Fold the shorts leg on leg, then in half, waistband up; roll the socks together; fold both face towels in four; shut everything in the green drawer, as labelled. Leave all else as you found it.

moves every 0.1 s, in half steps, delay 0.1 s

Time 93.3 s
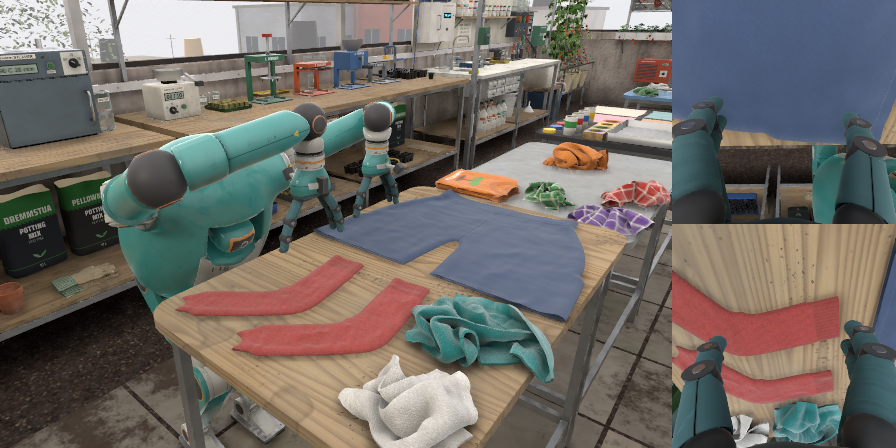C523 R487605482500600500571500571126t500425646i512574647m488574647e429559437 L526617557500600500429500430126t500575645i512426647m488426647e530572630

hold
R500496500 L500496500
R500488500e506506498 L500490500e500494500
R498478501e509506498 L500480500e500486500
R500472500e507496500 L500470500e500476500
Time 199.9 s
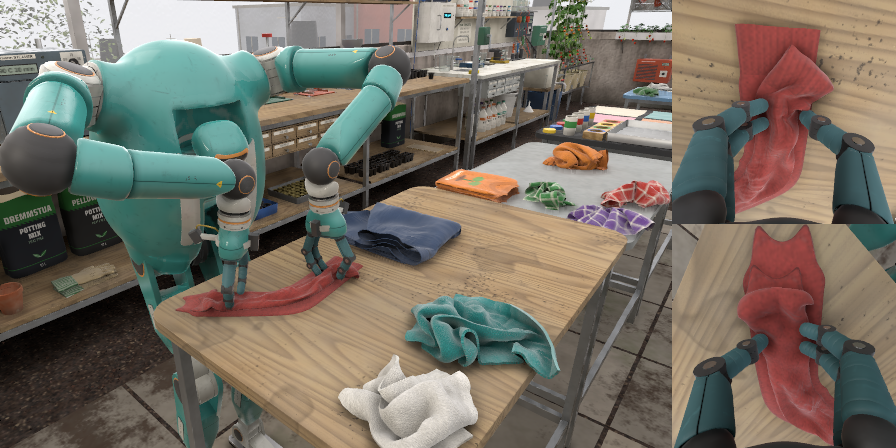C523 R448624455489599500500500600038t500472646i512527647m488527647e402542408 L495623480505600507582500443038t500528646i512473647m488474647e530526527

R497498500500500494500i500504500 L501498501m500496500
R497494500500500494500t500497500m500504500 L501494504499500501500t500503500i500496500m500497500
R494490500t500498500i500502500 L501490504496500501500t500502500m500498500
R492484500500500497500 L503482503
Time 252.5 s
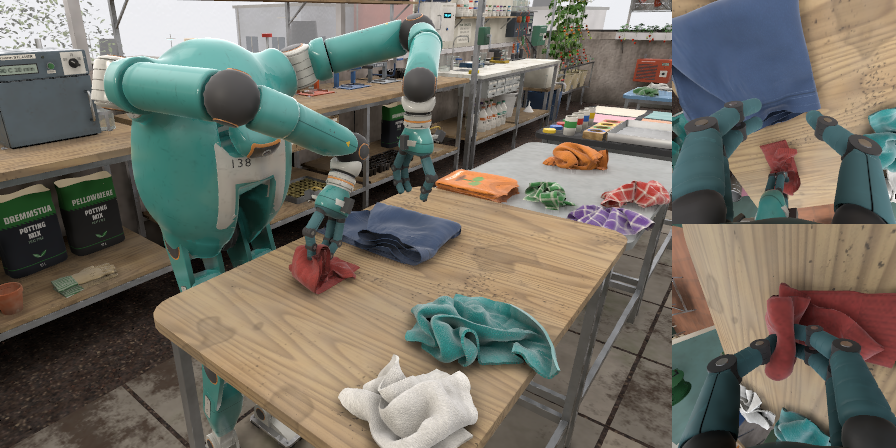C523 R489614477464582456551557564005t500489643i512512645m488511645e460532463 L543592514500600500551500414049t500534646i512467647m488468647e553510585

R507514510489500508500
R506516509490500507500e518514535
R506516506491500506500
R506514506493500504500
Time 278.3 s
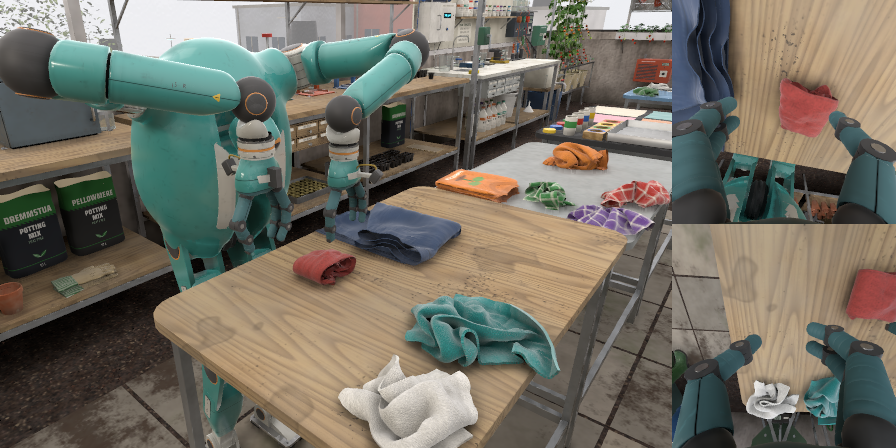C523 R467588442500600500557500582050t500466645i512533647m488533646e396514427 L501603489500600500445500417107t500563646i512439647m488439647e541520546

R494496489 L469528480500518500500
R494496489 L472538483500514500500
R496498490 L476546487500512500500
R497498492 L483544491500510500500
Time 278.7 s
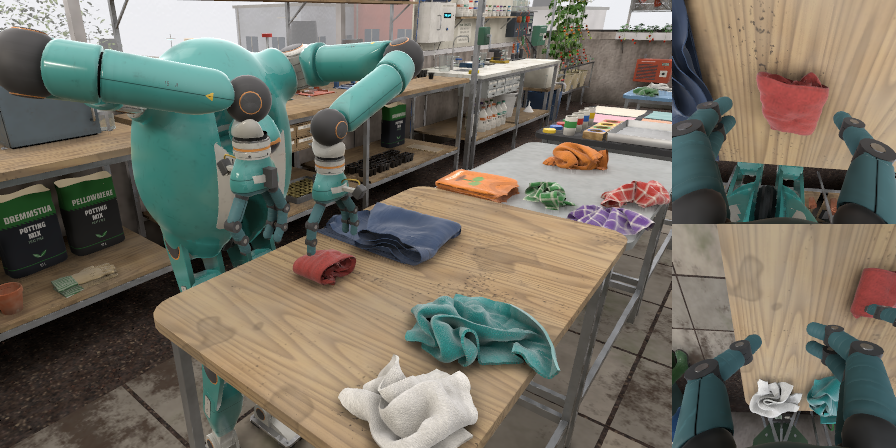C523 R466587440500600500557500582050t500466645i512533647m488533646e395513427 L494610485500600500435500424113t500566646i512436647m488436647e537525539

R496498493 L494538497
R496496493 L500536500
R496498493 L500532500
R497498494 L500528500
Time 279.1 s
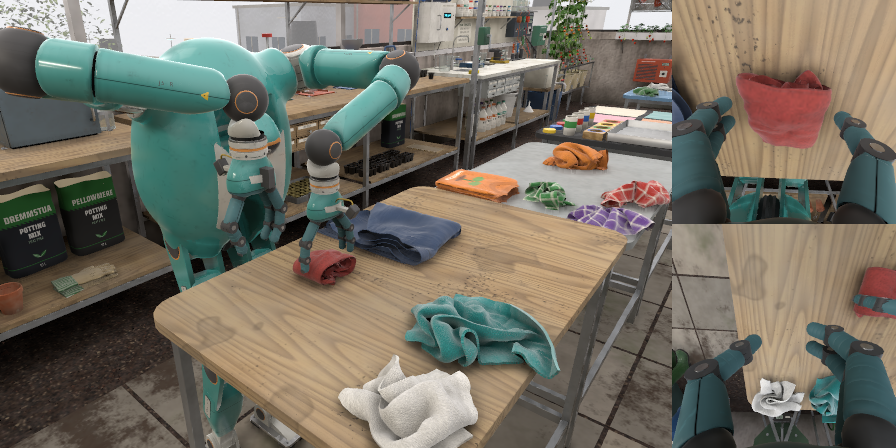C523 R465587438500600500557500582050t500466645i512533647m488533646e393513427 L493618484500600500432500426114t500566646i512436647m488436647e536531538

R497500494 L500528500
R499498496 L500526500
R497498497 L500522500e496508496
L500512500
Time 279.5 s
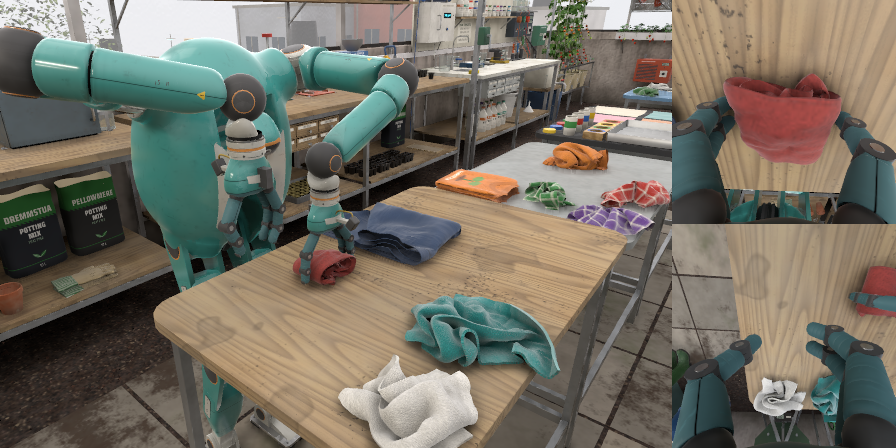C523 R465587437500600500557500582050t500466645i512533647m488533646e393513427 L493624484500600500432500426114t500566646i512436647m488436647e535534537

L500504500
R500502500
hold
hold
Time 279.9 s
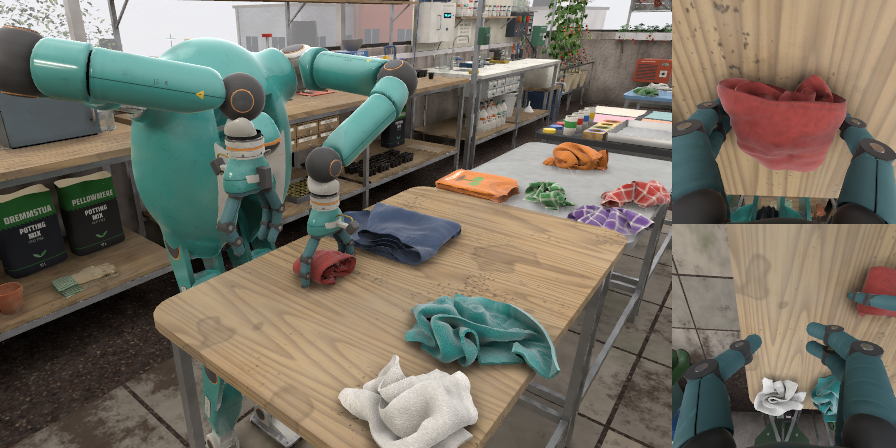C523 R464587437500600500557500582050t500466645i512533647m488533646e393513427 L493626484500600500433500426114t500566646i512436647m488436647e535534537

Lt500498500i500501500
Lt500496500i500502500m500501500
Lt500488502i500508502m500508502
Lt500480502i500515502m500515502
Lt500478502i500516502m500517502
L501502501t500487501i500509501m500509501
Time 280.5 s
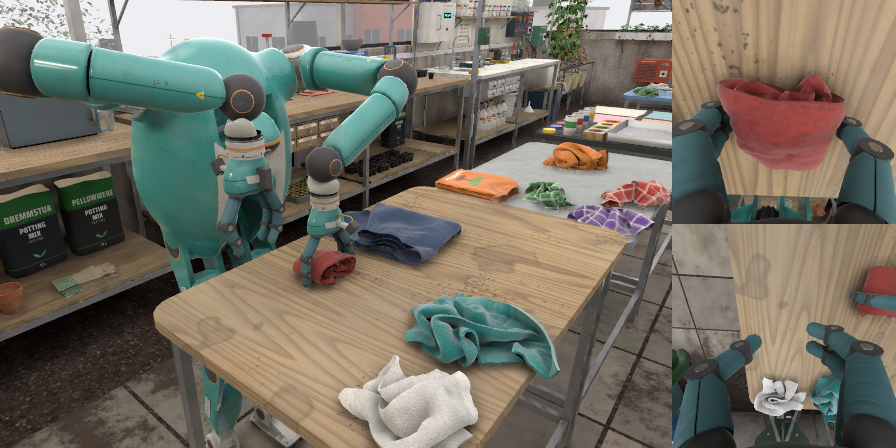C523 R464587437500600500557500582050t500466645i512533647m488533646e393513427 L493625484500600500433500426092t500554647i512446649m488444649e535534537

Lt500497499i500501499m500502499
Lt500503499i500498499m500498499
hold
Lt500504499i500497499m500497499
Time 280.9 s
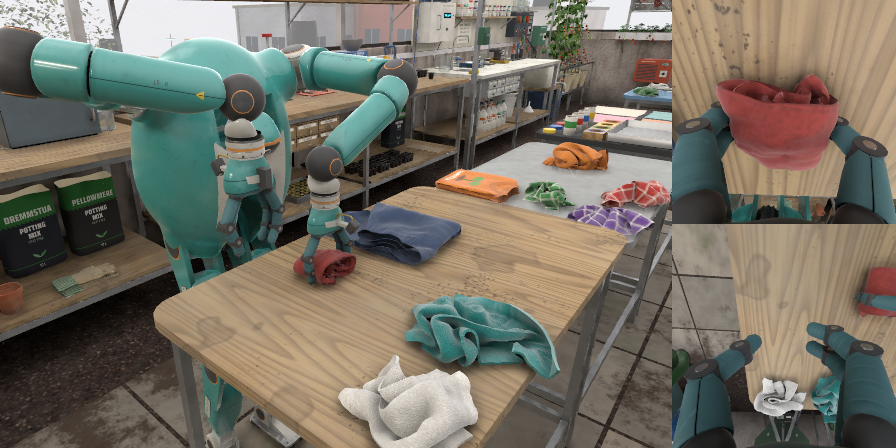C523 R464587437500600500557500582050t500466645i512533647m488533646e393513427 L493625484500600500433500426081t500548647i512450648m488450648e535534537

Lt500505499i500495499m500496499
Lt500508499i500494499m500495499
Lt500507499i500495499m500495499
Lm500495499
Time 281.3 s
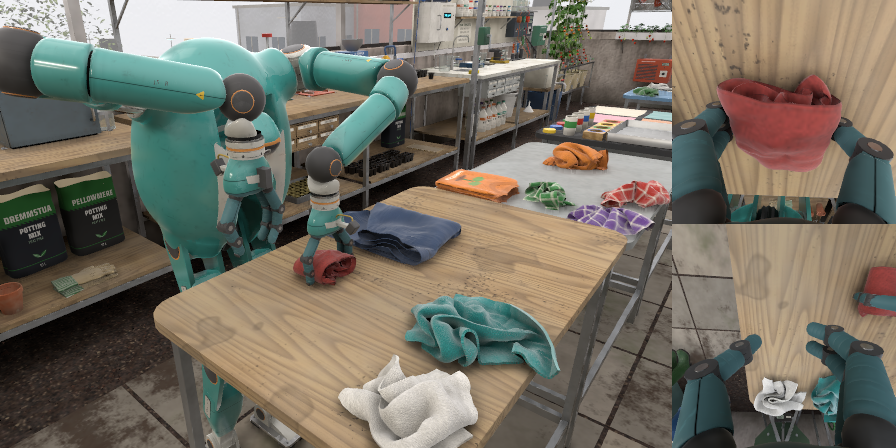C523 R464587437500600500557500582050t500466645i512533647m488533646e393513427 L493625484500600500433500426092t500555646i512445647m488446647e535534537

Lm500497499
Li500499500m500499500
Lt500498500i500501500m500502500
Lt500495500i500502500
Lt500499500i500501500m500501500
Lt500498500i500502500m500502500
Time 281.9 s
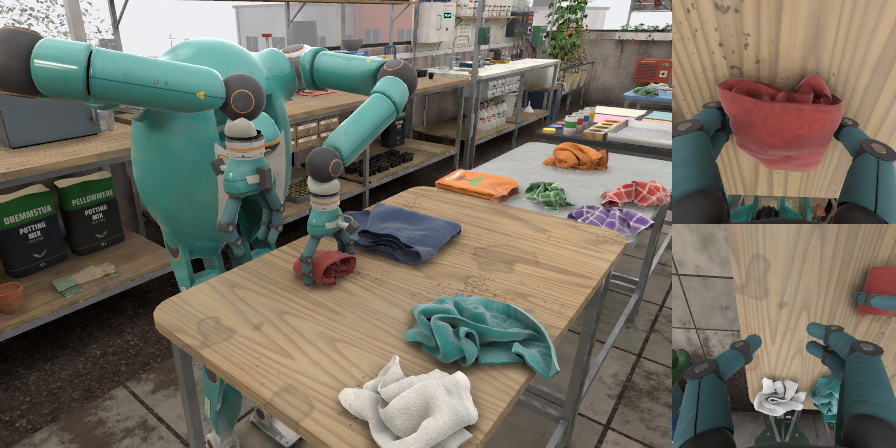C523 R464587437500600500557500582050t500466645i512533647m488533646e393513427 L493625484500600500433500426094t500555646i512445647m488444647e535534537

Lt500490501i500509501m500509501
Lt500498500i500503500m500504500
Lt500492500i500507500m500507500
L500502500500502500500t500486499i500512500m500512500
L500500500t500484499i500513500m500513500
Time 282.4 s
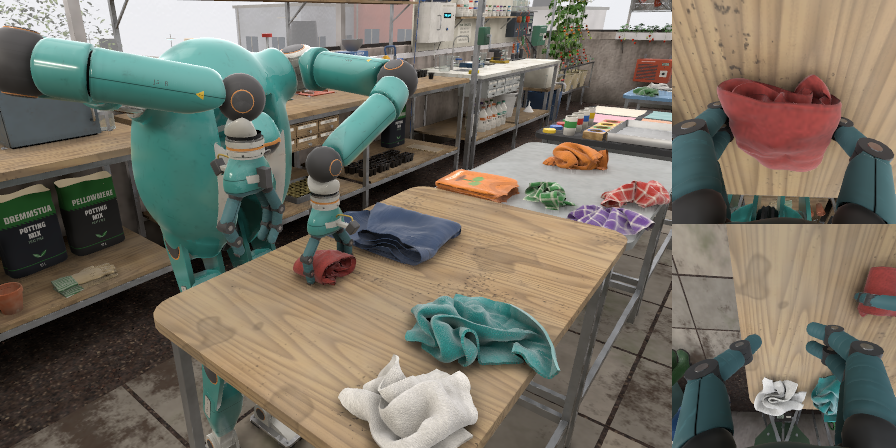C523 R464587437500600500557500582050t500466645i512533647m488533646e393513427 L493625484500600500432500426081t500549646i512451647m488451647e535534537

Lt500485498i500513499m500513499
Lt500493499i500508499m500507499
Lt500499500i500502500m500502500
Lt500508501i500495500m500495500
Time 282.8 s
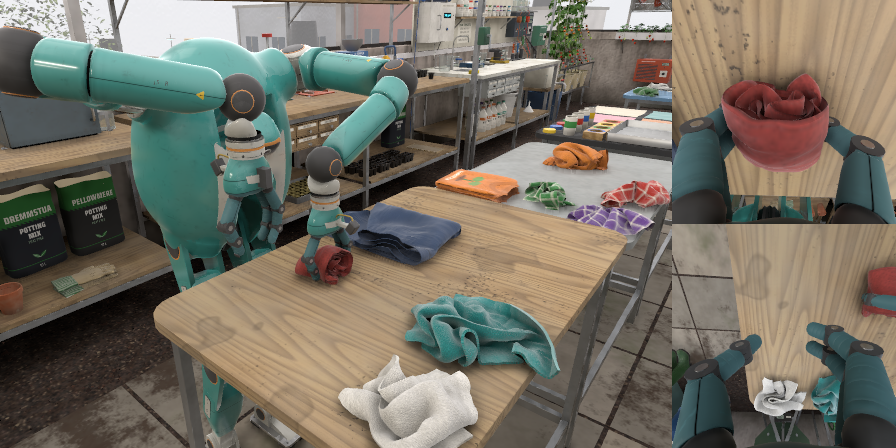C523 R464587437500600500557500582050t500466645i512533647m488533646e393513427 L493625484500600500432500427053t500534644i512464646m488464646e535534537

Lt500513501i500490500m500490500
Lt500513500i500490500m500490500
Lt500508500
hold
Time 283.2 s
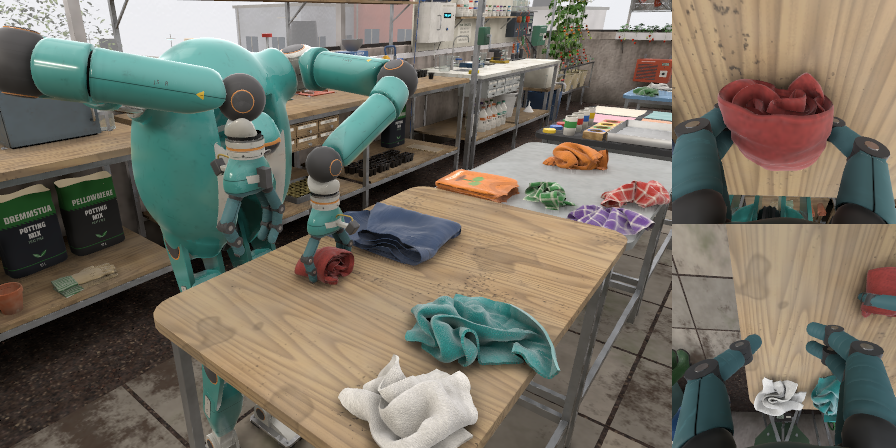C523 R464587437500600500557500582050t500466645i512533647m488533646e393513427 L493625484500600500432500427074t500546645i512455647m488455646e535534537

Lm500499500
Lt500498500i500502500m500502500
Lt500496500i500503500m500503500
Lt500499500i500501500m500501500
Lt500498500i500502500m500502500
Lt500490500i500509500m500509500
Lt500499500i500501500m500501500
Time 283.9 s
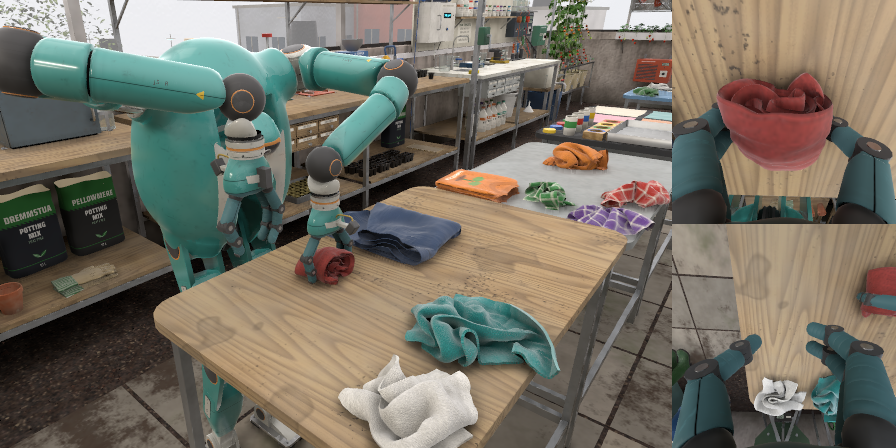C523 R464587437500600500557500582050t500466645i512533647m488533646e393513427 L493625484500600500432500427073t500545645i512455647m488455646e535534537

Lt500491500i500507500m500507500
Lt500483497i500514498m500514498
Lt500481496i500516498m500516498
Lt500482496i500516498m500516498
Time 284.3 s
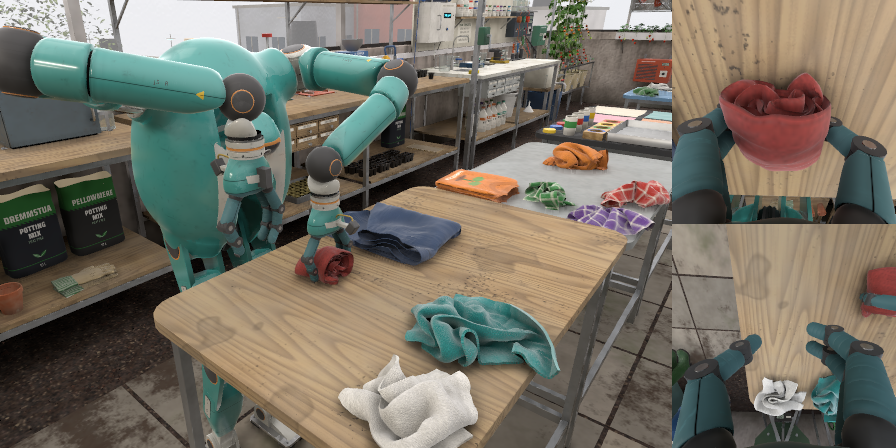C523 R464587437500600500557500582050t500466645i512533647m488533646e393513427 L493625484500600500432500427048t500531644i512467646m488466646e535534537

Lt500491498
Lt500497500i500504500m500504500
Lt500507502i500496501m500496501
Lt500514503i500489502m500490502
